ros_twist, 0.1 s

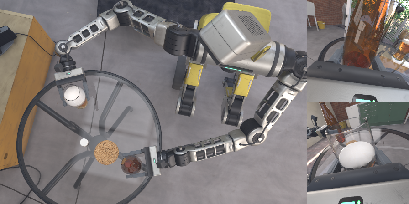R 316 -562 810, 87 44 -24, 45 -89 0, 81. L 519 -310 808, 37 -93 -9, -93 -37 -1, 70. Camera 527 -203 2178, -19 -4 -98, -21 98 0

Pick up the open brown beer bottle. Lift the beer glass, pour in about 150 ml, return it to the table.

right_twist: {linear: {x: 0.000, y: 0.000, z: 0.000}, angular: {x: 0.00, y: 0.00, z: 0.00}}
right_gripper: {position: 0.075}
left_twist: {linear: {x: 0.000, y: 0.000, z: 0.000}, angular: {x: -0.04, y: 0.00, z: 0.00}}
left_gripper: {position: 0.064}
